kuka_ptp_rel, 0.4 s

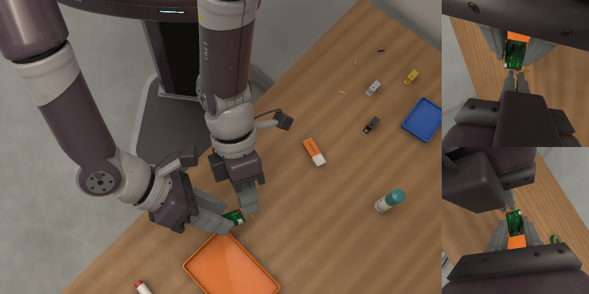R joints -29 38 52 54 91 39 2, 470 197 990, 10 77 -63, 75 36 56, 34. L joints -1 3 68 97 -142 26 79, 440 241 982, 53 26 -81, -71 -37 -59, 10. Torso joints 820. Camera 595 224 1695, -33 -6 -94, -14 99 -1

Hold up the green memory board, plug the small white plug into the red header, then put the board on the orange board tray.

R: PTP_REL {A1 0.04, A2 0.10, A3 -0.08, A4 -0.05, A5 -0.07, A6 0.04, A7 0.06}
R: GRIP(23.8)
L: PTP_REL {A1 2.21, A2 -2.94, A3 3.67, A4 -1.29, A5 -7.28, A6 -0.84, A7 6.16}
L: GRIP(9.9)
